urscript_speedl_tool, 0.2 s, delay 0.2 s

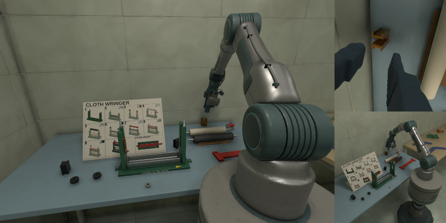R 264 345 1006, -12 97 21, -10 20 -97, 38. Base. Camera 481, -1 33 95, 100 2 0

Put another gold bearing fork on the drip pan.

speedl(in_tool([0.003, -0.008, 0.008, -0.02, -0.01, -0.01]), a=5)
rq_move(147)
set_base([0.000, 0.000, 0.00])
